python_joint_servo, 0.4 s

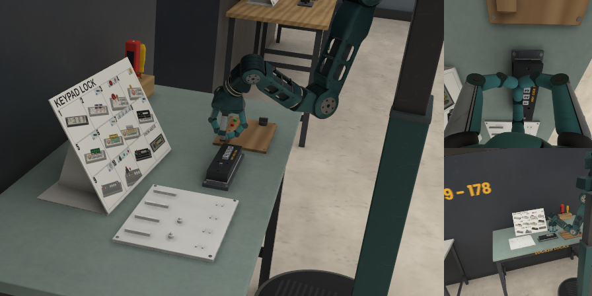R joints -46 9 113 -38 -102 -127, 371 207 66, 0 -1 -100, -93 38 -1, 4, tips 0 -9 136, 9 5 136, -9 5 136. Torso joints 725. Base. Camera -101 1746 744, 27 -87 -40, -94 -33 9
arm.servo_j([-0.810, 0.151, 1.979, -0.668, -1.781, -2.209])
arm.gripper.move(0.004)
arm.move_thumb(0.000, -0.009, 0.136)
arm.move_index(0.009, 0.005, 0.136)
arm.move_middle(-0.009, 0.005, 0.136)
torso.move(0.725)
base.move(0.000, 0.000, 0.000)

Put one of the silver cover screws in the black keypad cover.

arm.servo_j([-1.021, 0.296, 1.794, -0.646, -1.741, -2.185])
arm.gripper.move(0.000)
arm.move_thumb(0.000, -0.007, 0.134)
arm.move_index(0.005, 0.002, 0.133)
arm.move_middle(-0.005, 0.002, 0.133)
